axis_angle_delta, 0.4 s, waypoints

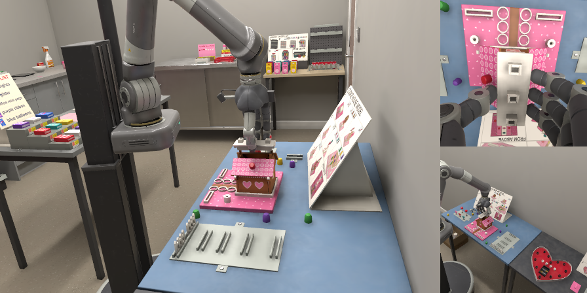R 444 -217 174, 0 3 -100, 24 97 3, 44, tips 0 -35 175, 30 32 178, 0 32 178, -30 31 178. Base. Camera 410 -1261 546, -6 94 -34, 100 4 -9

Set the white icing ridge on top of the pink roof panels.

position: 0.0 0.1 -0.5; rotation: 0.01 0.00 1.00 0.5; gripper: 2.9; thumb: 0.0 1.0 -0.2; index: 0.0 -0.4 -0.1; middle: 0.0 -0.5 -0.1; ring: 0.0 -0.6 -0.1
base: 0.0 0.0 0.0
